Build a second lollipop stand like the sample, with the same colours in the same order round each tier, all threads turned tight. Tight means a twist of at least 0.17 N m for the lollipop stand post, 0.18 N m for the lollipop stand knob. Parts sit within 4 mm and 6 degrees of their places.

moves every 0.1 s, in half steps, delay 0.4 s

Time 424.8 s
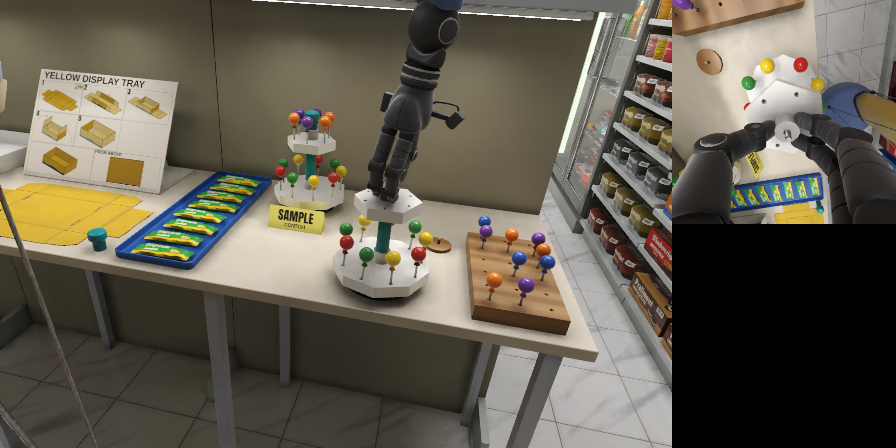C528 R530577429487599502453496412017t500480675i515521677m485519677e554393379

Rt500523491m500481493
R499500497t500511496i500489496m500491497
Rt500500499i500500501m500500501
Rt500499500i500502500m500502500
R499496497t500498500i500503500m500503500
R497480497t500497500i500503500m500503500
R497460497t500499500i500501500m500501500
R496444499t500490500i500509500m500510500
R490440499t500489501i500509500m500511500
R472450501
R451468502t500495500
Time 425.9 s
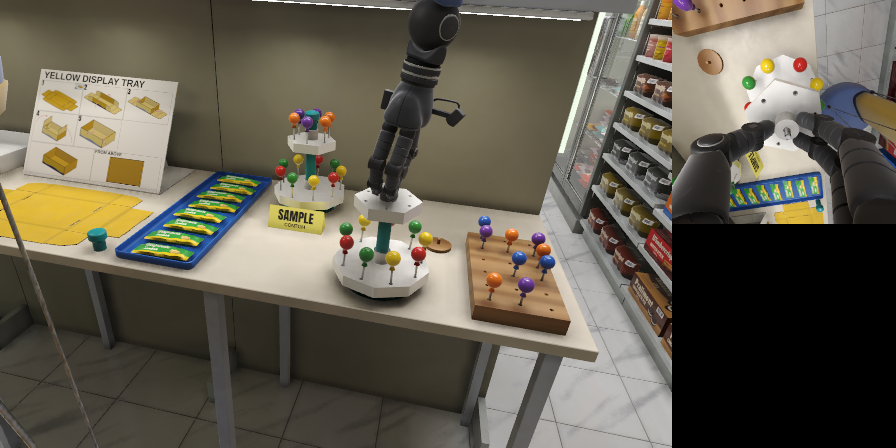C528 R530575429487599502453496412025t500476676i515525678m485523678e554392378

R423494507501498503500t500498500
R406514510501498504500i500501500
R393524510502498507500
R389524510503496510500e530562523
R386522512506496513500e528568522
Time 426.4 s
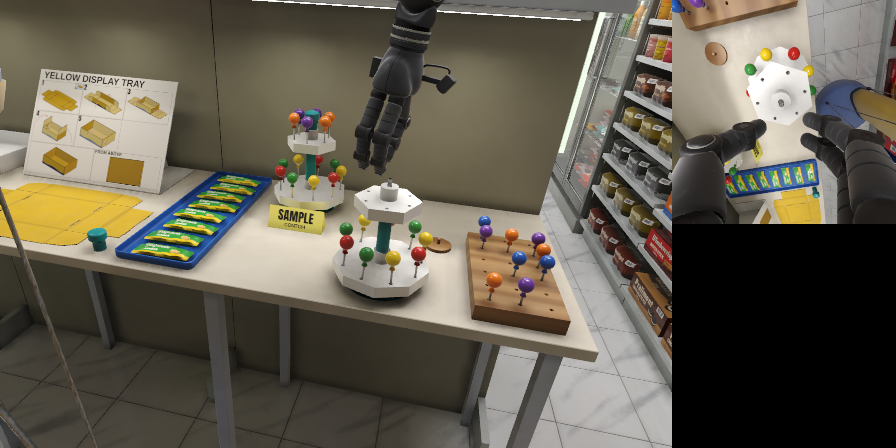C528 R522564430487599503453496412046t500465676i515534678m485534678e549382375

R387522510506496513500
R387524510506496513500
R389526510504498512500
R392526512505498510500
R395526510504496508500
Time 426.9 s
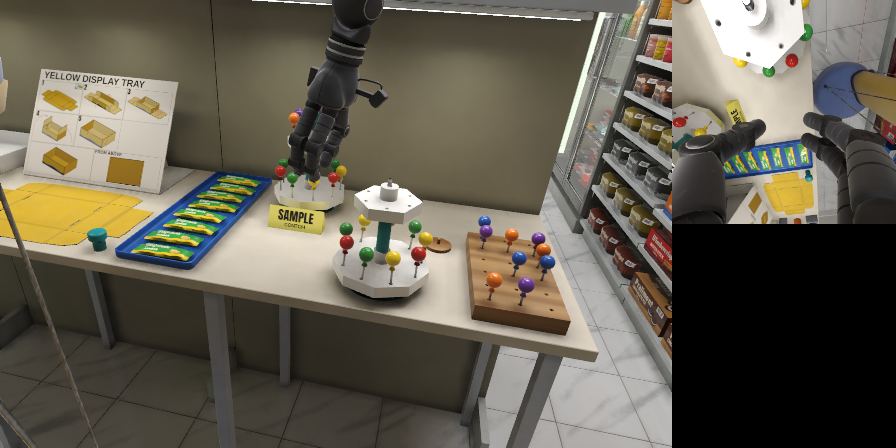C528 R494570434480598505456495410047t500464676i515534678m485534678e555396381

R413520508502496505500
R433516504
R443512506502498501500e513604500
R446512505e509614499
R448510503
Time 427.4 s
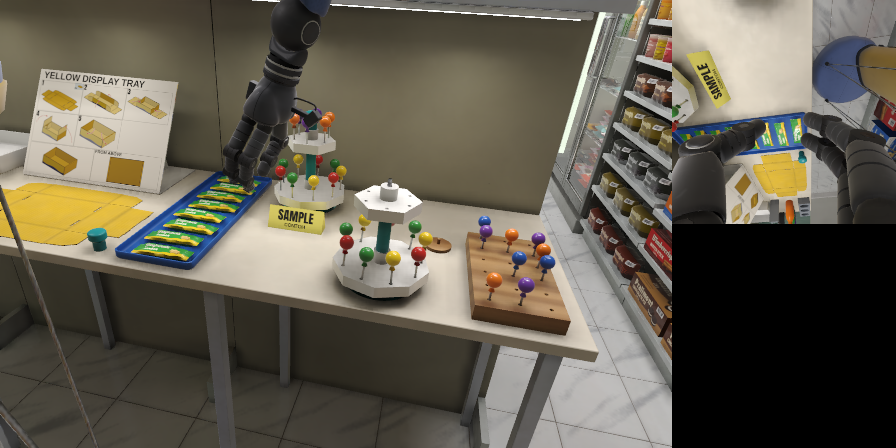C528 R466578437471595508460495408047t500464676i515534678m485534678e564426385

R452510505501500498500e496642488
R454510505501498496500e489636496
R454510505499498496500e478622514
R452508505499498496500e471610522
R450510504500498494500e465610528
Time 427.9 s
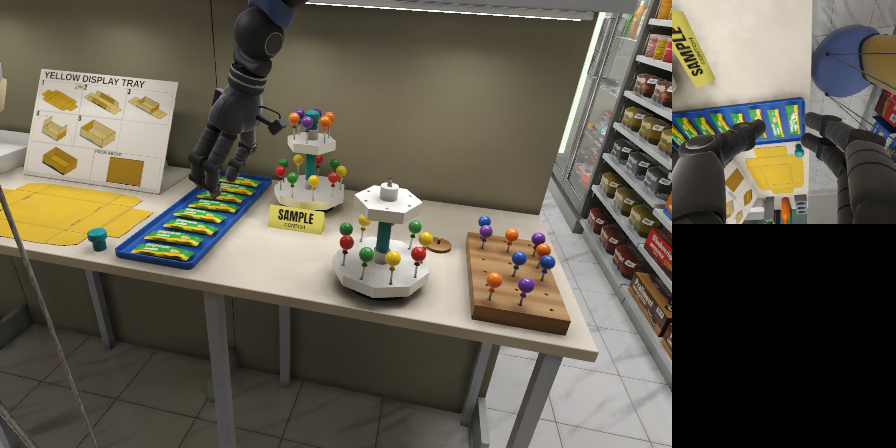C528 R452581439470595508461496408047t500464676i515534678m485534678e567459385

R446512503498498493500
R444512504498498493500
R441512505498498493500
R446512505499498491500e450560565
R454510503e461514569
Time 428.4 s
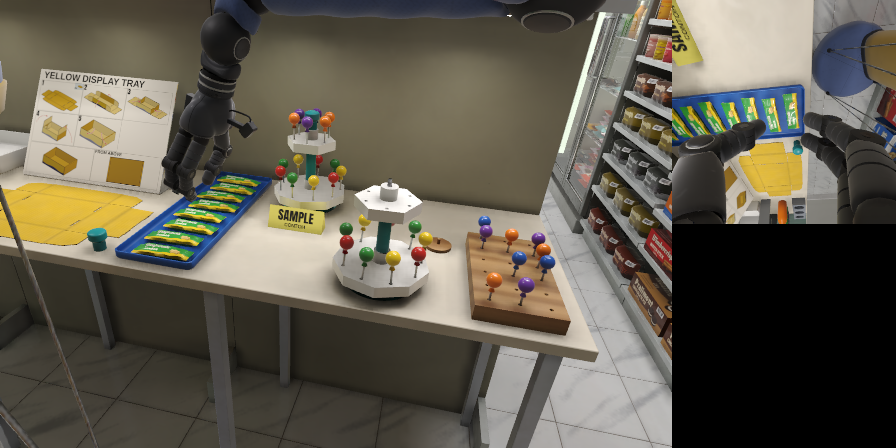C528 R438585441473596508463497407047t500464676i515534678m485534678e558500390

R461508502500500494500e473492565
R464508500498500495500e474486563
R464506500498498495500e474482563
R463506502499498496500e473482560
R461506502499498496500e470482562
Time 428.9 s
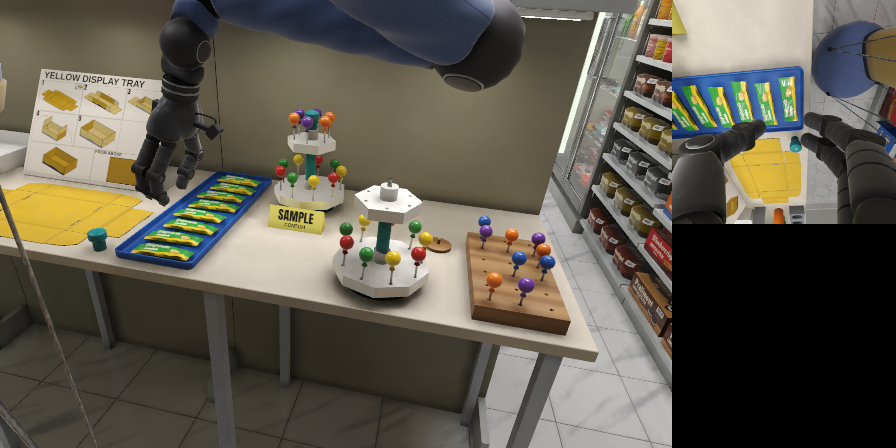C528 R427588443478597507464498407047t500464676i515534678m485534678e547514404

R457508502498498495500e464482568
R453510503498498493500e452482577
R450512504498500493500e449484575
R448512503498500493500e447484575
R437516506498498493500e432488582
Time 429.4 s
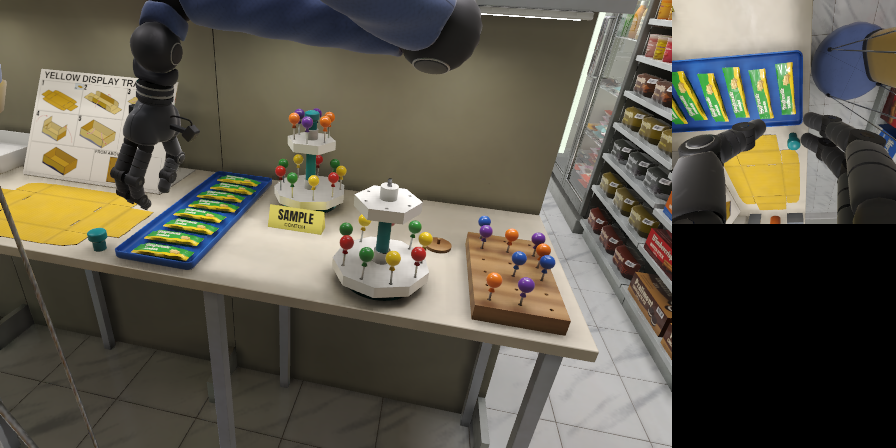C528 R417591444482598506465499406047t500464676i515534678m485534678e538512422

R415522509498496493500e400488599
R402530509498496493500e385480606
R406538510e392468594
R428540507e420462568
R461536502500500500500e457468538
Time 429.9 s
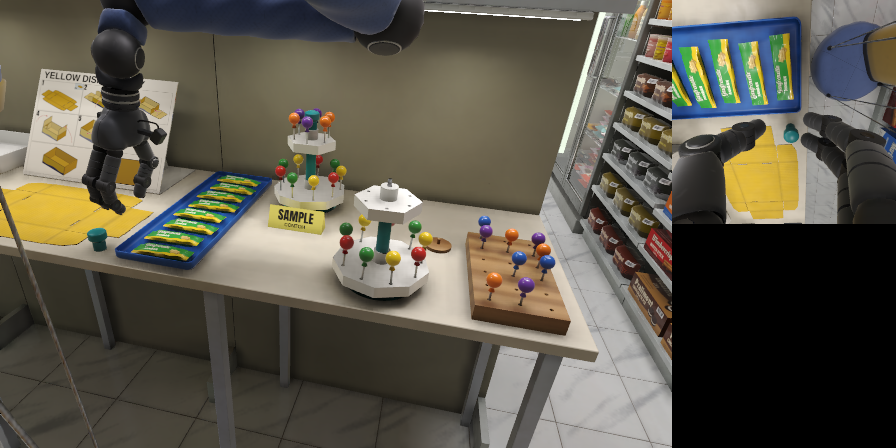C528 R403596446488599504466499406047t500464676i515534678m485534678e522508444

R488526498500500500500e485474518
R497512497e499480508
R499504497e502482505
Re504480506
hold
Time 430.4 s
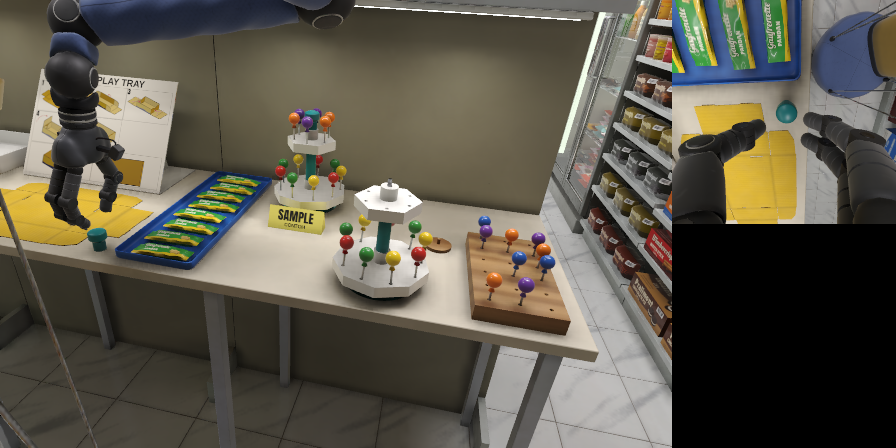C528 R385607448491600503467500405047t500464676i515534678m485534678e495500468

hold
hold
R499498497
hold
hold
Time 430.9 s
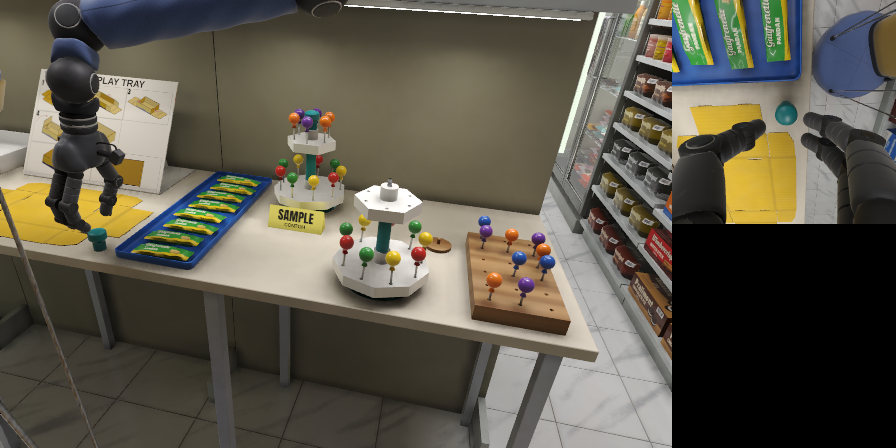C528 R385608448491600503467500405047t500464676i515534678m485534678e494497470

R499500497
hold
hold
hold
R503506497
R506516494
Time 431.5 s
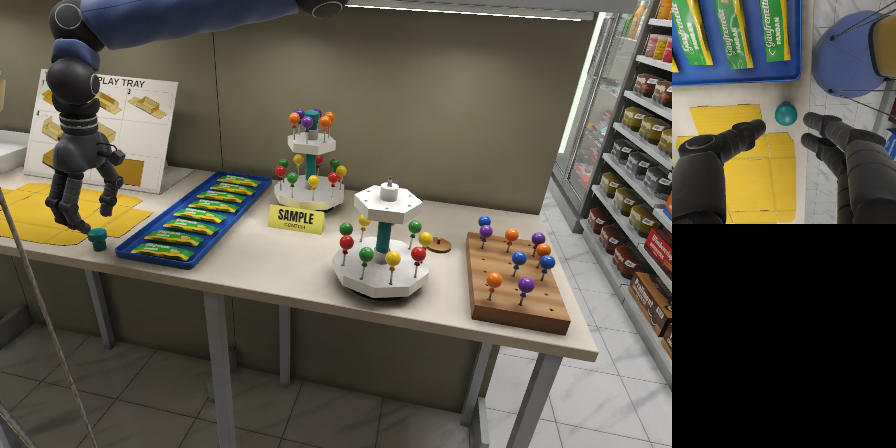C528 R385608448491600503467500405047t500464676i515534678m485534678e494497470

R506526494
R501530496e510512491
R499528497
R498522499t500504500i500496500m500496500
R499514497t500511500i500488500m500488500
R499506496t500511500i500488500
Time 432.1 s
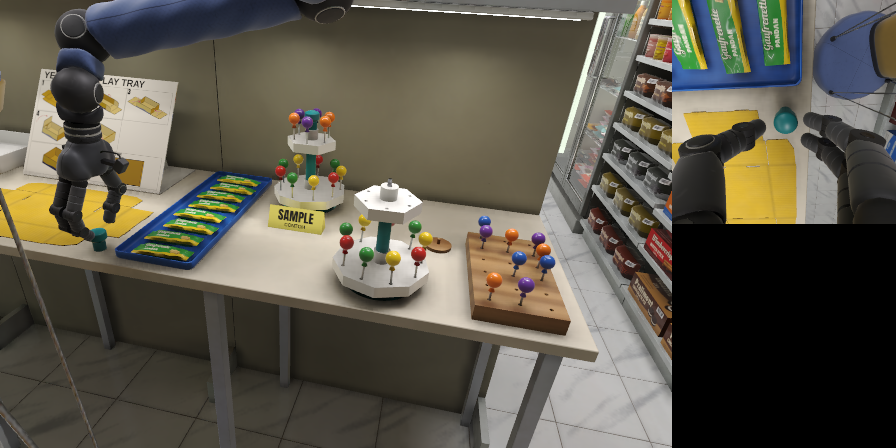C528 R387613447491600503467500405047t500464676i515534678m485534678e495499468

Rt500503499i500498499m500498499
R499498497t500511496i500492497m500492497
Rt500522492i500484495m500484495
Rt500527489i500478493m500479493
R499494497
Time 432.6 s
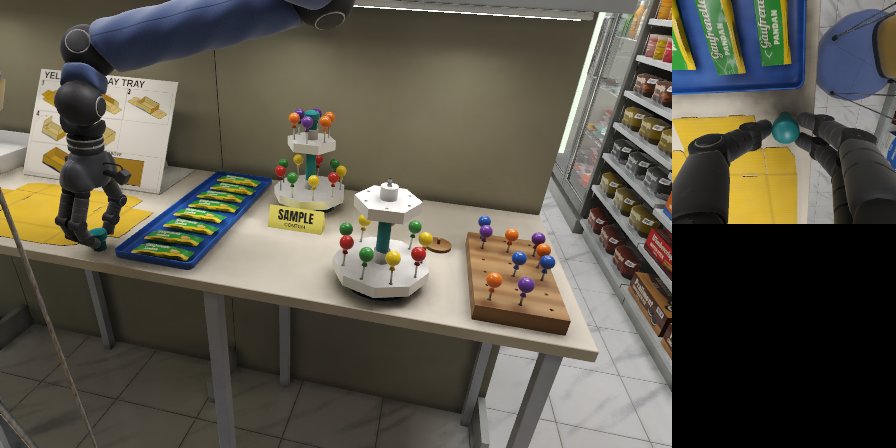C528 R386617447491600503467500405028t500474676i515525678m485525678e495502467

R499480497i500478492m500479492
R501462498
R510444495
R527434495500502500500
R556438492501504503500
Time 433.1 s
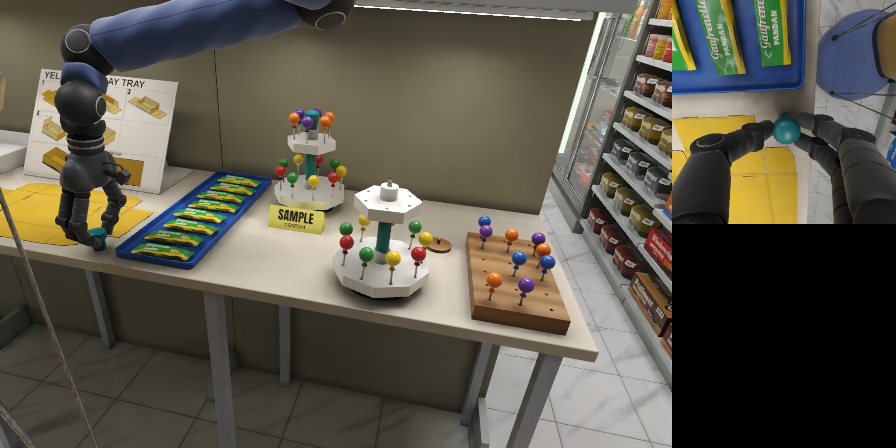C528 R387617447491600503467500405024t500477675i515524677m485523677e495502467

R584448489501508503500e609446449
R596456486501510504500e620438434
R592462485502510507500e626442416
R585464487501510509500
R579466487501510509500
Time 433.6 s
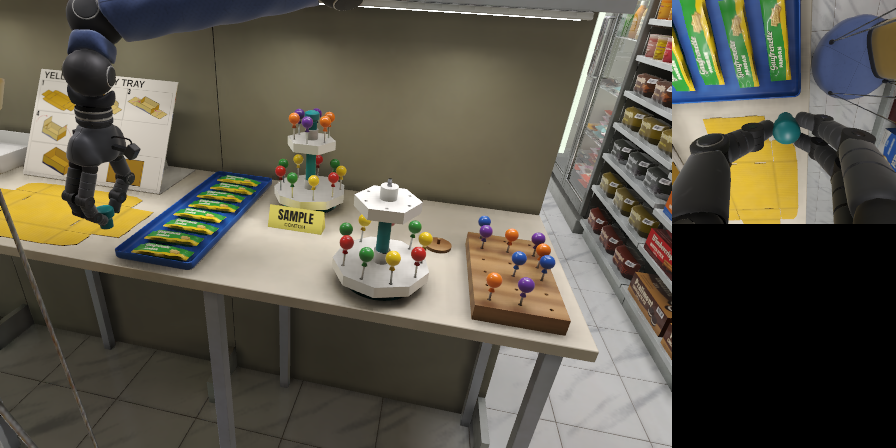C528 R395603446489599504465500406024t500477675i515524677m485523677e504493465

R578468489501510511500
R578468489501512511500
R580468489502512511500
R582468488501512509500
R586466489501512509500
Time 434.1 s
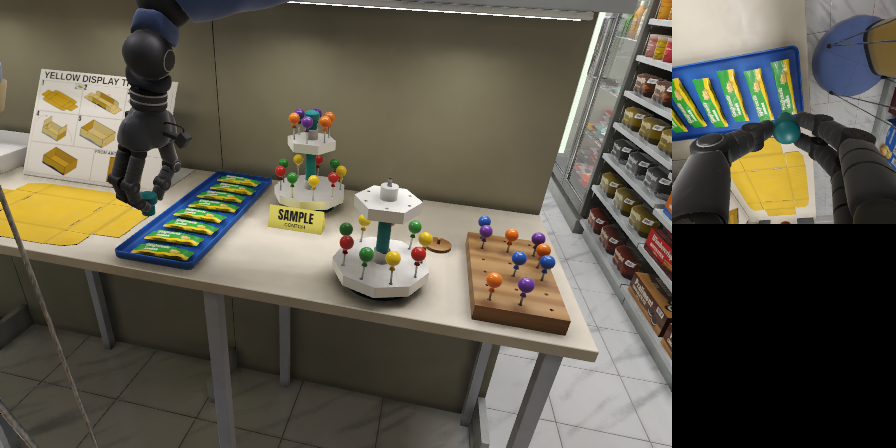C528 R419593443483598507457499410024t500477675i515524677m485523677e534480443

R586466489499512508500
R594464486498514506500
R600462486499516504500
R605460485498516499500
R605460485495516496500e526456369
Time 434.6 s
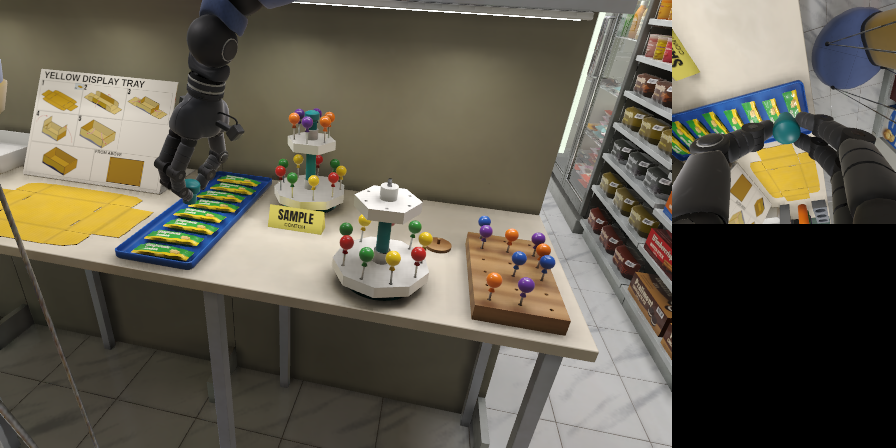C528 R441585441475596510447495415024t500477675i515524677m485523677e559468408

R602458486494516492500e516468385
R601458488495516490500
R602460486494516487500
R602460486494516485500
R602460486494514485500e500482426
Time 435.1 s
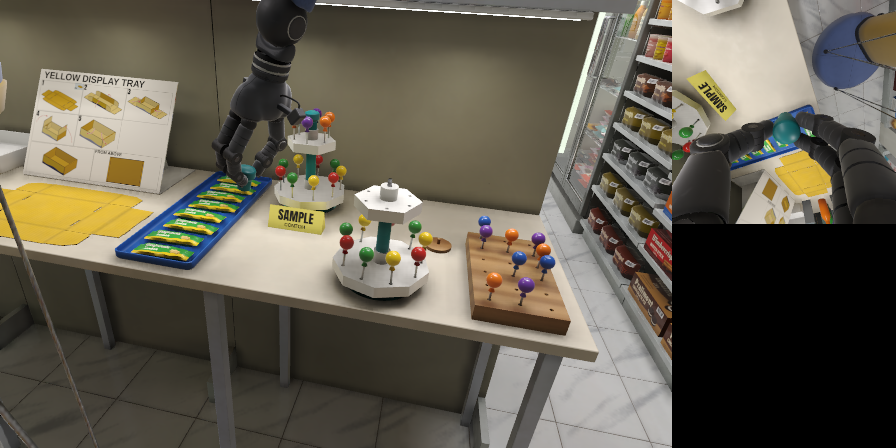C528 R468575437476596511435492424024t500477675i515524677m485523677e570455371

R604460487494514485500e499484428
R604460487496514488500e495486428
R604460487497512490500e492484430
R596464486498508493500e492484432
R584470489499506496500e490482448
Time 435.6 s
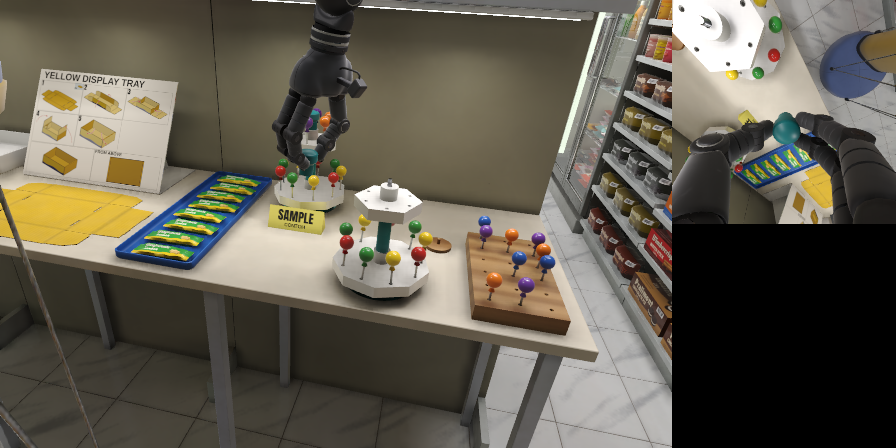C528 R496565433487599509425497434024t500477675i515524677m485523677e571448348

R558488492499504496500e495492466
R530500498
R513506498
R506502500
R503500499
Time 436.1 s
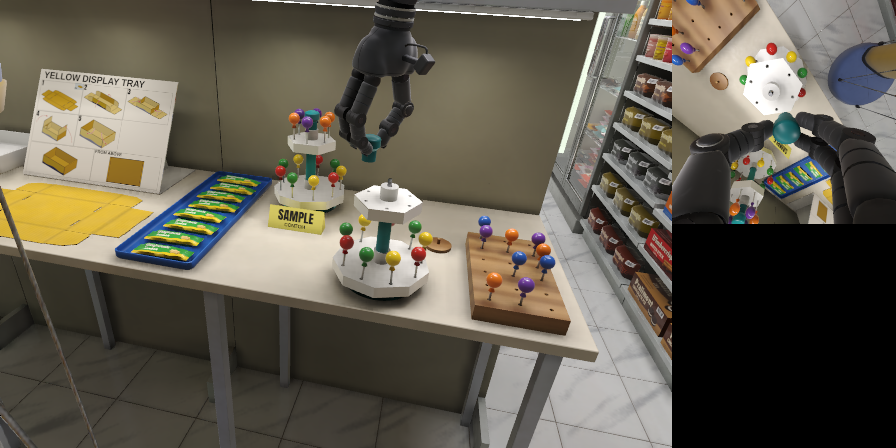C528 R522556430493599508420499440024t500477675i515524677m485523677e569444329

hold
hold
R498498499
R498498499
hold
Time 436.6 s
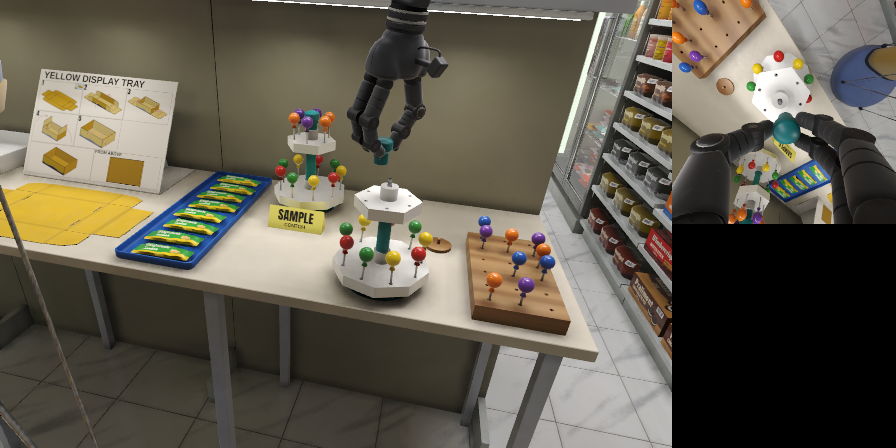C528 R525558430494599508419500441024t500477675i515524677m485523677e569443327

hold
hold
hold
R496496499t500524490m500478492
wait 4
R503500497
R506502496
R506504496
R506504496
R506502496
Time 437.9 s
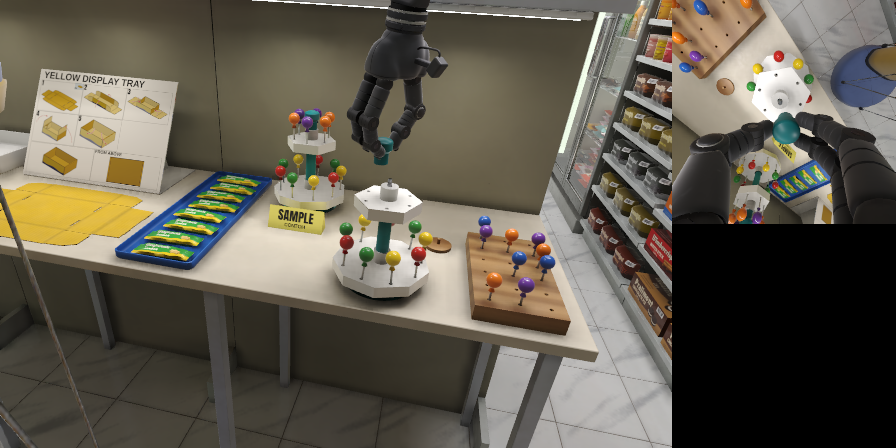C528 R525558430494599508419500441024t500477675i515524677m485523677e569443327

R506502496
R506502496
R506504496499500502500
R506504494
R506504496
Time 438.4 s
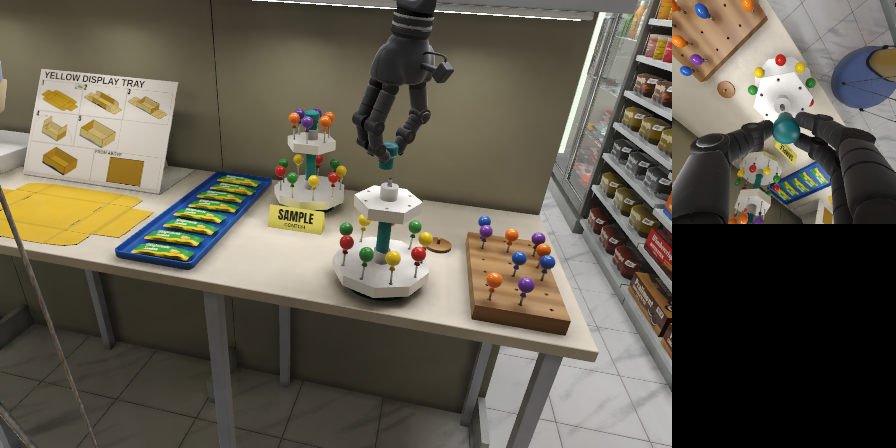C528 R527560429494599508419500441024t500477675i515524677m485523677e569443326

R504504495
R503506497
R501506498
R498508499
R498508499
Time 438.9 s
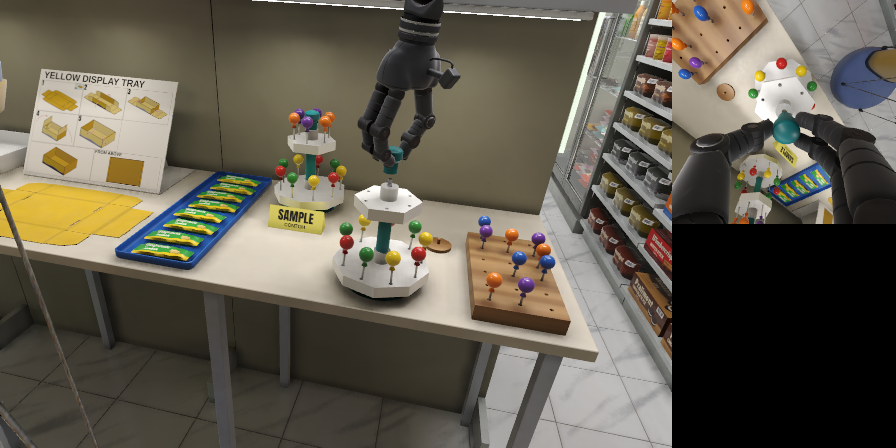C528 R529561428493599508419499441024t500477675i515524677m485523677e568442325

R498508499
R496506499
R496508499e500508506
R498510499e501510504
R498506499
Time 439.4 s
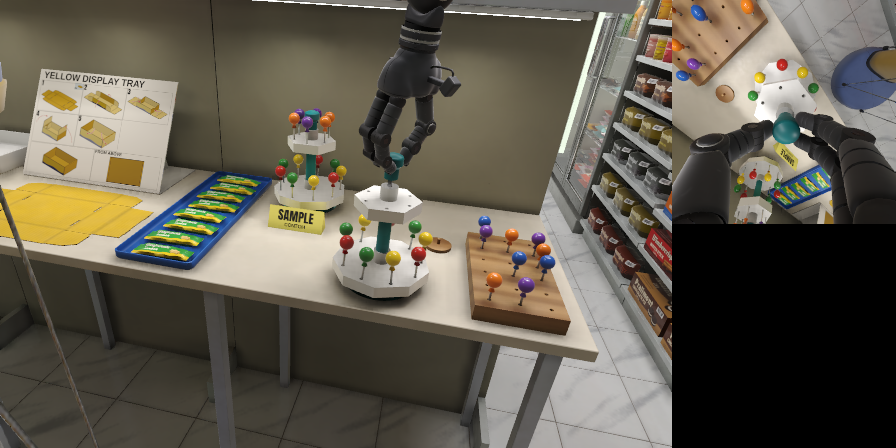C528 R530564428493599508419499441024t500477675i515524677m485523677e568442325

hold
hold
hold
hold
hold
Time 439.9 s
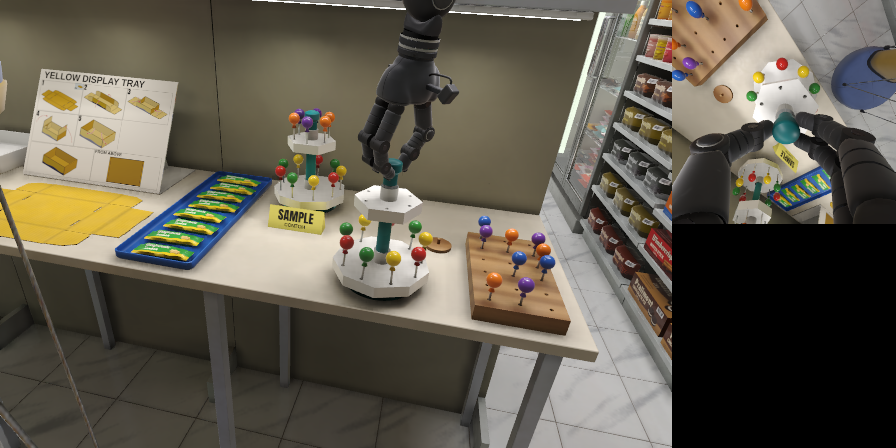C528 R530567428493599508419499441024t500476675i515523677m485523677e569443326

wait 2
Rt500521492i500482494m500481493
Rt500509497i500492498m500492497
R499496496t500499500i500501500m500501500
Rt500498500i500502500m500502500
Rt500498500i500503500m500503500
Rt500497500i500504500m500503500
Rt500491500i500508500m500509500
Rm500509500
Ri500505500m500506500
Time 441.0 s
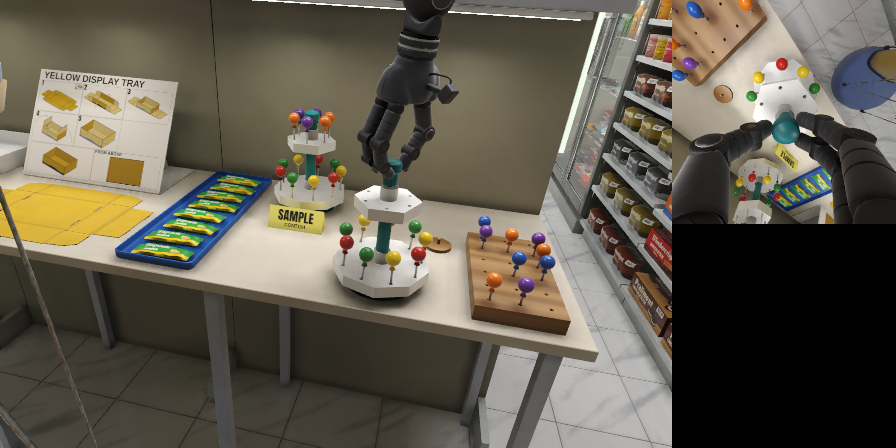C528 R530566428493599508419499441028t500474676i515525678m485525677e569443326

hold
hold
Rt500499501
Rm500500501
R496498501501492498500
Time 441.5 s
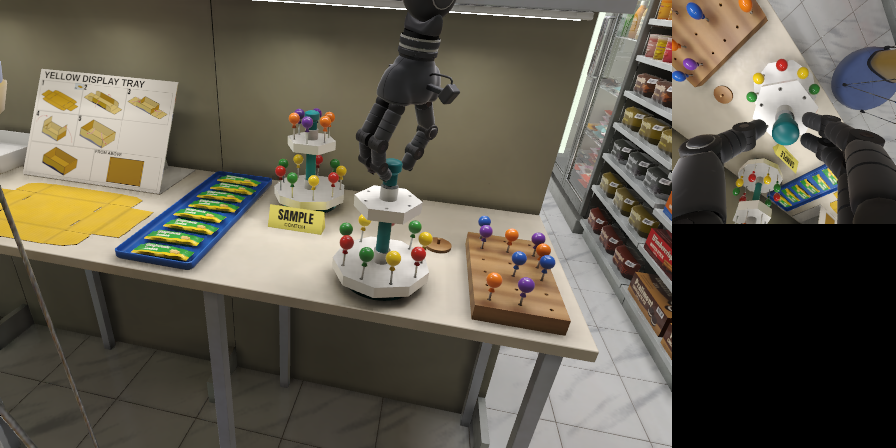C528 R530566428493599508419499441047t500464676i515534678m485535678e569443326

R495498502499482497500
R495498502499466496500
R496498501502450494500
R496496499503432492500e501496509
R496496499503418492500
R496498501501410492500e503502516
R494498500501404492500
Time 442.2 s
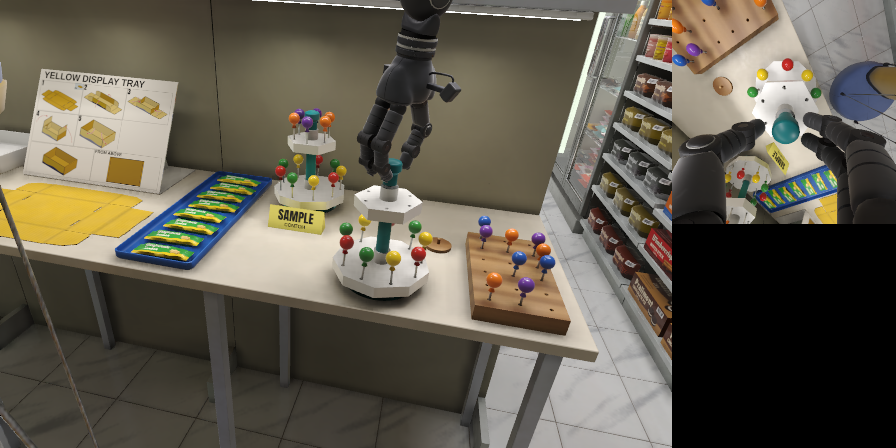C528 R529567429494600507432501427048t500464677i515534678m485535678e569443328

R494496500501400492500
R494496498501400492500e502498513
R494498498500400494500
R496498499500400494500
R497498497500404494500e501496511
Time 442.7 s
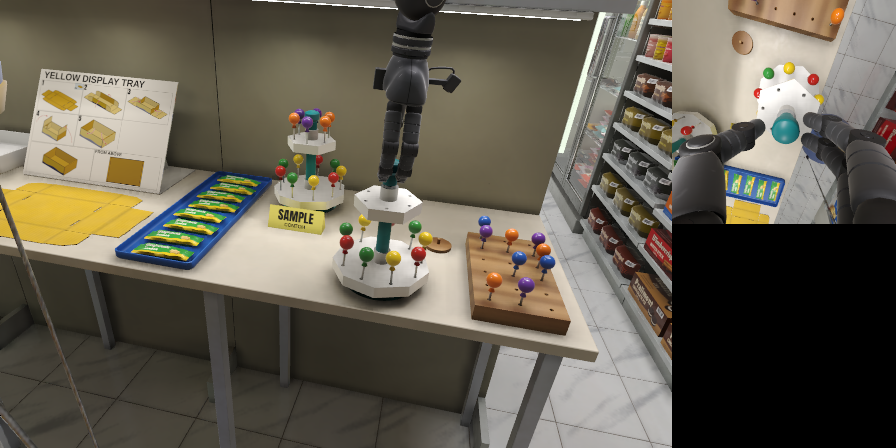C528 R529566429496600504505505400048t500464677i515534678m485535678e569442331

R497498497499408496500
R497496497498416495500t500501499m500499499
R497496497497426497500t500508498i500496499m500494498e502500513
R496498499499442497500t500503500i500498501m500497500
R498498499499460497500t500505499i500496500m500496500
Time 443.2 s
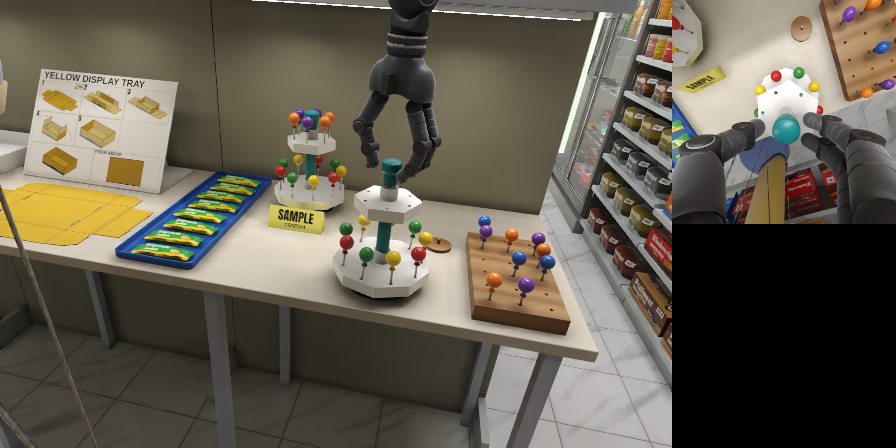C528 R528567428499600502587502450048t500464677i515534678m485535678e570440336

R497496497498478499500t500515496i500488498m500488498
R497496497500492500500t500503500i500497500m500498500
R499498497t500495502i500502501m500503501
Rt500492502i500505501
R498498499500500500500i500503500
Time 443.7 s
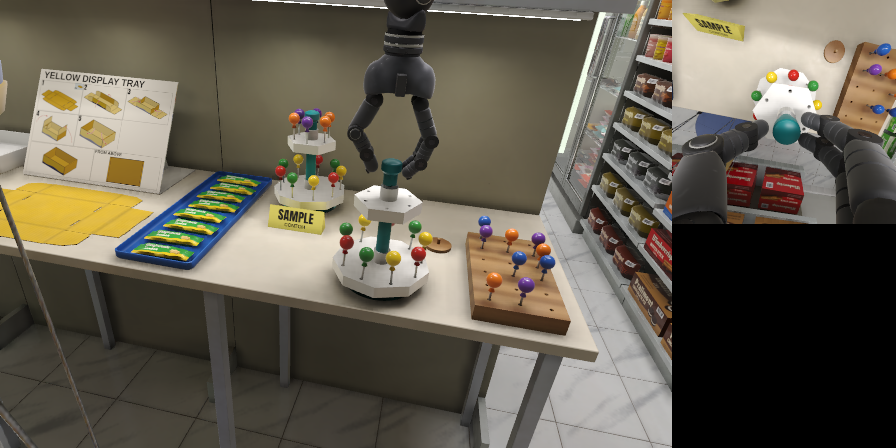C528 R528566428500600500600500495032t500473675i515528677m485527677e570440338

Rt500504500i500495500m500495500
Rt500504500i500495500m500495500
Rt500504500i500495500m500495500
Rt500504500i500495500m500499500
R497498497t500504500i500499500m500501500
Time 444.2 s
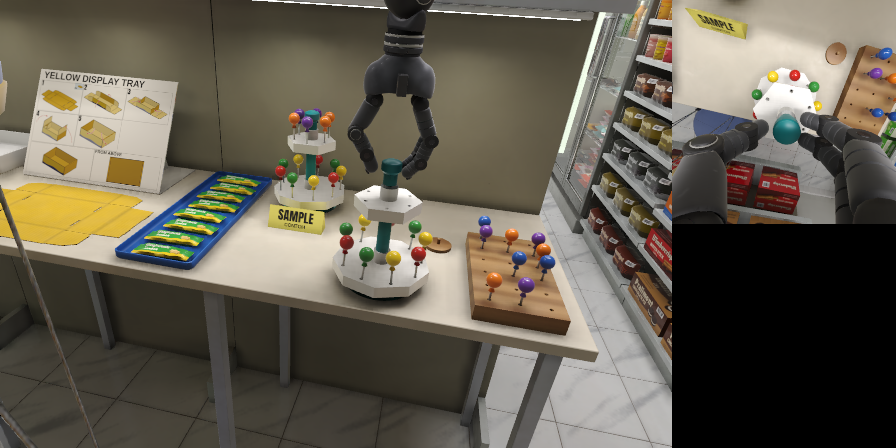C528 R528567428500600500600500496039t500468676i515530678m485530678e570440338

Rt500501500i500499500m500498500
Rt500504498i500495498m500494498
Rt500508497i500491497m500490497
Rt500510496i500490497m500490497
Rt500510496i500490497m500490497
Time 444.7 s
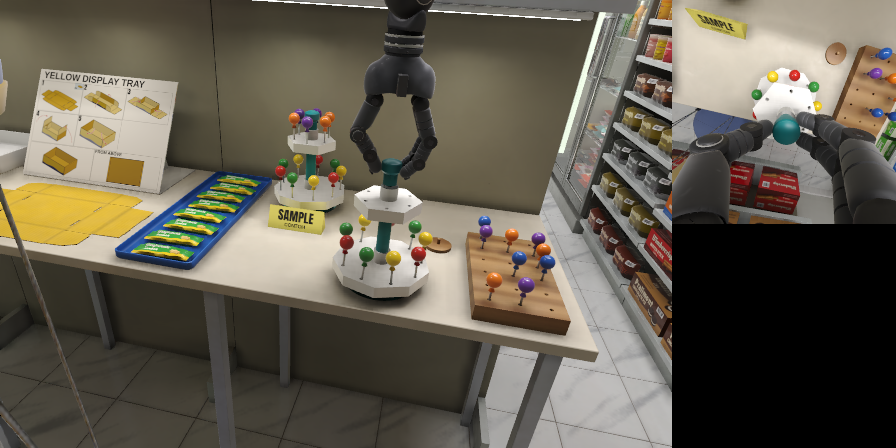C528 R528567428500600500600500496029t500475676i515526678m485527678e570440338

hold
Rt500510497i500490497
R496498499500512500500
R498498499500540500500
R498498499500568500500e502510494
R497498501499586502500
R499498502499594502500
R499498502500598500500e501504496
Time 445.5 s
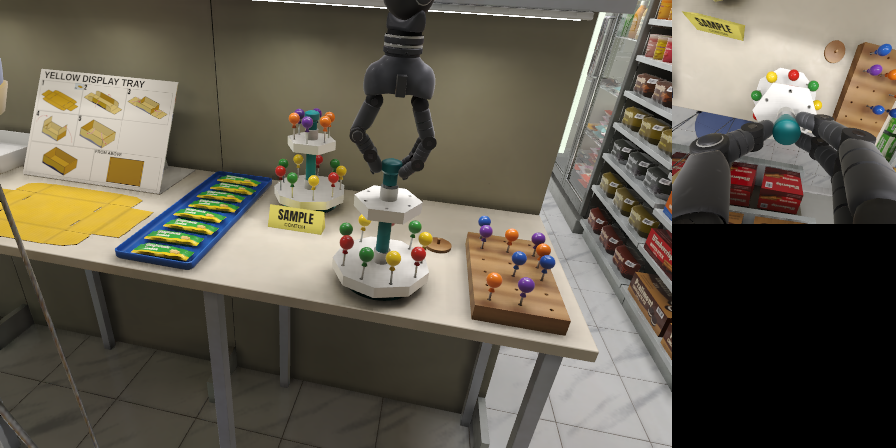C528 R528567428501600500599499489026t500476675i515524678m485525678e570440338

R499498502500600500500
R500498500500600500500
R502498501500598500500e501506496
R502498501500598500500
R503498499500598500500
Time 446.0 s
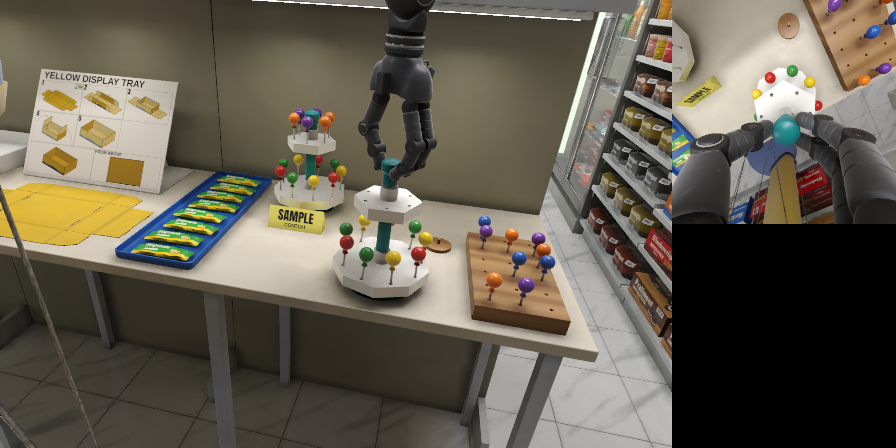C528 R529567429500600500560500420026t500476676i515524678m485525678e570441338

R503498499500598500500e500506494
R503498499500600500500
R503498497500600500500e500504494
R501498496500598500500
R501498496500598500500e500506494
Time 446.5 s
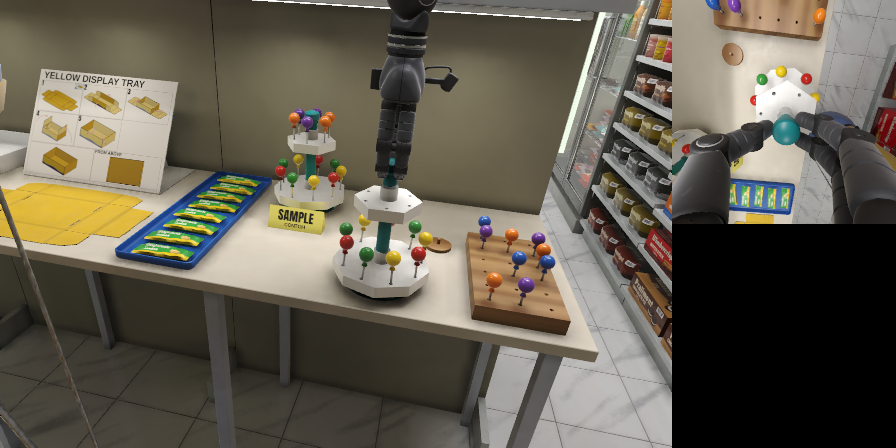C528 R529567429500600499473499404026t500476676i515524678m485525678e570442338

R501498496500598500500
R501498496501598498500e500506494
R500498494501598498500
R500498494500600500500e499508489
R499498496500598500500
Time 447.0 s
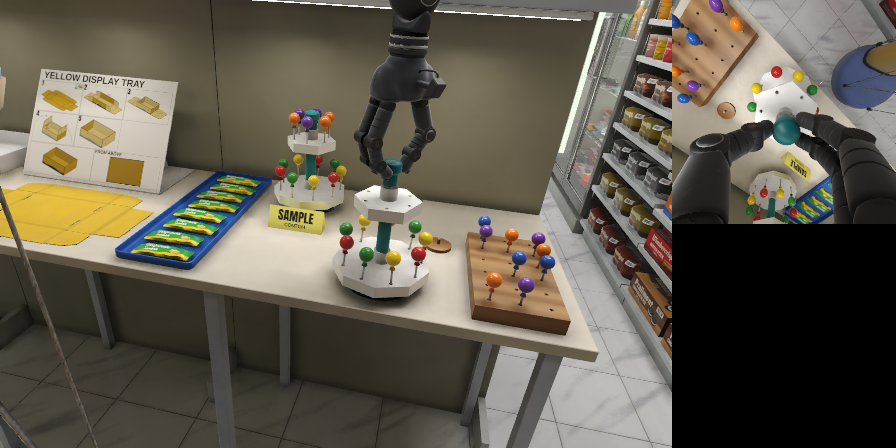C528 R530567428500600500404499471025t500476676i515524678m485525678e570444336

R499498496500598500500
R498498495500598500500e500506494
R498498495500596500500
R498498495500594500500
R498498495500594500500e501500498
